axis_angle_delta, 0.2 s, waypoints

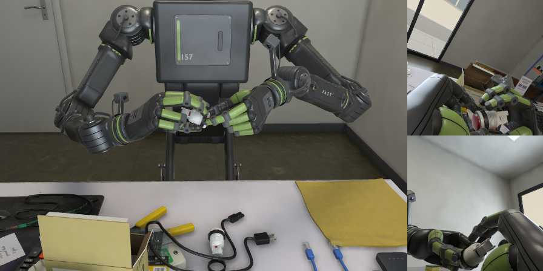R 494 -19 238, 0 97 -22, 47 20 86, 43, tips 15 18 124, 24 75 126, 6 75 125, -10 40 64, -21 39 58. L 493 3 239, 3 -95 -32, -100 -2 -5, 13, tips 15 -28 124, 15 -68 125, 6 -45 63, -10 -43 55, -22 -42 51. Camera 1144 -31 499, -91 3 -42, 3 100 1

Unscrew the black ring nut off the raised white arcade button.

right position: 0.1 -0.1 0.0; rotation: 0.00 0.98 -0.20 2.9; gripper: 4.2; thumb: 0.0 0.1 0.0; index: 0.0 0.0 0.0; middle: 0.0 0.0 0.0; ring: 0.0 0.0 0.1; little: 0.0 0.0 0.1
left position: 0.0 0.0 0.0; rotation: -0.09 -0.99 0.14 3.0; gripper: 0.0; thumb: 0.2 -2.3 -0.8; index: 0.3 2.3 -0.8; middle: 0.0 0.0 0.0; ring: 0.0 0.0 0.0; little: 0.0 0.0 0.0
